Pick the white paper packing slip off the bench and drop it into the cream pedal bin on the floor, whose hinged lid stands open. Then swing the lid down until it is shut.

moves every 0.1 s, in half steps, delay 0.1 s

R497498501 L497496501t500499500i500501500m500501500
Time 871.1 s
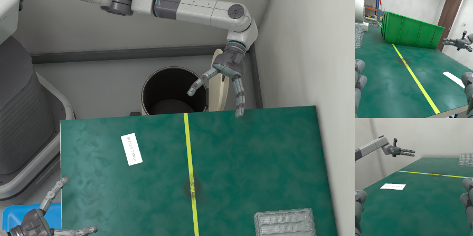C569 R456878333585507552552503414126t500425646i512574647m488574647e315891331 L548879407465507407408480533126t500575645i512426647m488426647e477885493

L491496499502500497500t500494500i500506500m500506500
L480494494506502494500t500488500i500512500m500512500
L466492490511504490500t500489500i500512500m500512500
L455490488515504488500t500491500i500511500m500511500
L442488487519506481500t500493500i500511500m500511500
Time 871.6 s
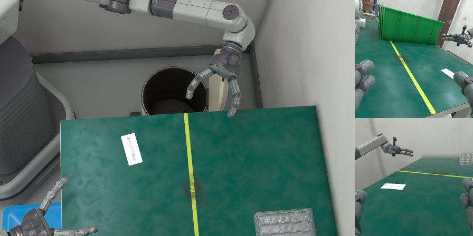C569 R456878333585507552552503414126t500425646i512574647m488574647e315891331 L543878406464514408407483534107t500563646i512439647m488439647e476885495

L430488484523508479500t500494500i500511500m500511500
L420488480528510475500t500494500i500511500m500511500
L416488480531510474500t500493500i500511500m500511500
L412486482532510473500t500493500i500511500m500511500
L409488482533510471500t500492500i500512500m500512500
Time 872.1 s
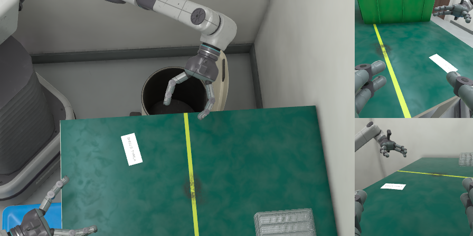C569 R456878333585507552552503414126t500425646i512574647m488574647e315891331 L524877401463542417408494538081t500553646i512455647m488455647e473884504

L414488486530510472500t500491500i500512500m500512500
L419490486529510473500t500491500i500510500m500510500
L428490490527510477500t500491500i500505500m500505500
L440490493522508481500t500491500i500503500m500503500
L456492495516506486500t500496500
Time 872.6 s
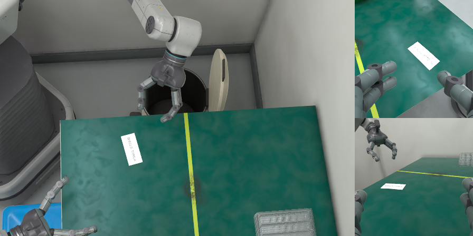C569 R456878333585507552552503414126t500425646i512574647m488574647e315891331 L504875398470570435411505546054t500540646i512469647m488469647e476878510

L466494497512504489500t500491498i500509498m500509498
L479496499507502493500t500497500i500501500m500501500
Lt500497500i500501500m500501500
Lt500498500i500497500m500497500
Li500498500m500498500
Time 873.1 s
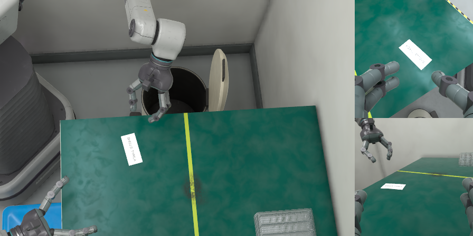C569 R456878333585507552552503414126t500425646i512574647m488574647e315891331 L498875398474577441413508548043t500532646i512472646m488472646e479875510

hold
Lt500499500
hold
L497494501
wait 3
L493502496505504496500
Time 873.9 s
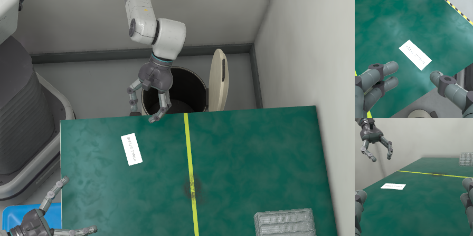C569 R456878333585507552552503414126t500425646i512574647m488574647e315891331 L498875398474576441413507548043t500531645i512471646m488471646e479875510

L490506489512508493500
L486512481517514487500
L483516475521518482500
L479522470527524477500
L475526465531528474500
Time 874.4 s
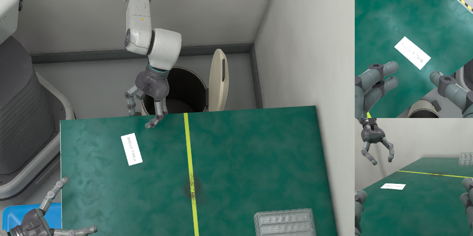C569 R456878333585507552552503414126t500425646i512574647m488574647e315891331 L496878394476584452418509557043t500531645i512471646m488471646e485872504

L473528461533528474500e542476415
L471530460534528472500e547460416
R497496501 L475526465533528471500e544450424
L478524472529526476500e535452430
L484518480525522480500e528454442
